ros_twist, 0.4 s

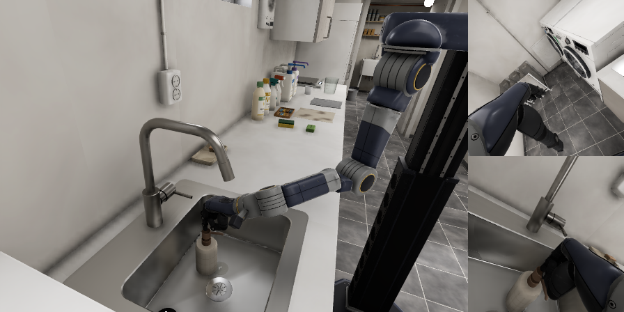R 367 -625 171, 7 -35 -93, -21 -92 33, 0, tips 21 44 81, 17 49 124, 6 44 75, -10 40 66, -23 39 60. L 457 0 572, 0 0 -100, -100 0 0, 96, tips 15 12 123, 21 -106 124, 4 -106 125, -13 -107 122, -28 -104 102. Camera 874 -354 705, -83 -32 -46, -38 92 4

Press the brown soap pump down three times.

right_twist: {linear: {x: 0.000, y: -0.001, z: 0.030}, angular: {x: 0.00, y: 0.00, z: 0.00}}
right_gripper: {position: 0.000}
right_thumb: {thumb_x: 0.000, thumb_y: 0.000, thumb_z: 0.000}
right_index: {index_x: 0.002, index_y: -0.009, index_z: -0.002}
right_middle: {middle_x: 0.000, middle_y: 0.000, middle_z: 0.000}
right_ring: {ring_x: 0.000, ring_y: 0.000, ring_z: 0.000}
right_little: {little_x: 0.000, little_y: 0.000, little_z: 0.000}
left_twist: {linear: {x: -0.001, y: -0.001, z: 0.000}, angular: {x: 0.00, y: 0.00, z: 0.00}}
left_gripper: {position: 0.096}
left_thumb: {thumb_x: 0.000, thumb_y: 0.000, thumb_z: 0.000}
left_index: {index_x: 0.000, index_y: 0.000, index_z: 0.000}
left_middle: {middle_x: 0.000, middle_y: 0.000, middle_z: 0.000}
left_ring: {ring_x: 0.000, ring_y: 0.000, ring_z: 0.000}
left_little: {little_x: 0.000, little_y: 0.000, little_z: 0.000}
